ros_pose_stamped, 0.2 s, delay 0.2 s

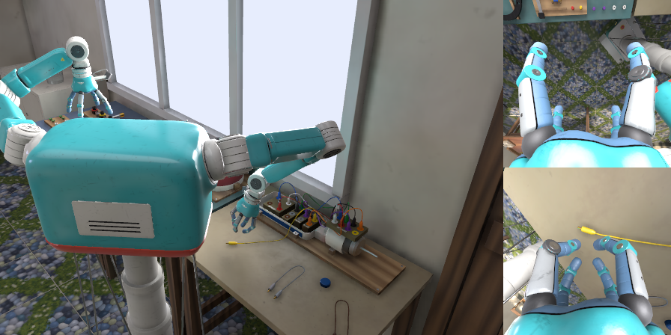R 284 -277 89, -1 32 -95, -50 -82 -28, 30, tips 0 -21 123, 21 0 123, 0 22 123, -22 0 123. L 406 259 475, 1 0 -100, 0 -100 0, 126, tips 0 73 123, 73 0 123, 0 -73 123, -73 0 123. Base. Camera -930 -368 1046, 86 4 -50, 5 -100 2
right_pose: {position: {x: 0.2839, y: -0.2767, z: 0.0887}, orientation: {x: -0.953, y: 0.254, z: 0.047, w: 0.157}}
right_gripper: {position: 0.0299}
right_thumb: {thumb_x: 0.0000, thumb_y: -0.0214, thumb_z: 0.1235}
right_index: {index_x: 0.0214, index_y: 0.0000, index_z: 0.1227}
right_middle: {middle_x: 0.0000, middle_y: 0.0218, middle_z: 0.1230}
right_ring: {ring_x: -0.0218, ring_y: 0.0000, ring_z: 0.1234}
left_pose: {position: {x: 0.4063, y: 0.2590, z: 0.4746}, orientation: {x: 1.000, y: 0.000, z: 0.003, w: 0.000}}
left_gripper: {position: 0.1261}
left_thumb: {thumb_x: 0.0000, thumb_y: 0.0727, thumb_z: 0.1231}
left_index: {index_x: 0.0728, index_y: 0.0000, index_z: 0.1231}
left_middle: {middle_x: 0.0000, middle_y: -0.0728, middle_z: 0.1231}
left_ring: {ring_x: -0.0728, ring_y: 0.0000, ring_z: 0.1231}
base: {forward: 0.0000, left: 0.0000, turn_left: 0.000}

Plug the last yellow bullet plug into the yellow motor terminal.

right_pose: {position: {x: 0.2839, y: -0.2707, z: 0.0870}, orientation: {x: -0.971, y: 0.120, z: 0.034, w: 0.203}}
right_thumb: {thumb_x: 0.0000, thumb_y: -0.0215, thumb_z: 0.1235}
right_index: {index_x: 0.0214, index_y: 0.0000, index_z: 0.1226}
right_middle: {middle_x: 0.0000, middle_y: 0.0220, middle_z: 0.1230}
right_ring: {ring_x: -0.0219, ring_y: 0.0000, ring_z: 0.1234}
left_pose: {position: {x: 0.4064, y: 0.2592, z: 0.4740}, orientation: {x: 1.000, y: 0.000, z: 0.002, w: 0.000}}
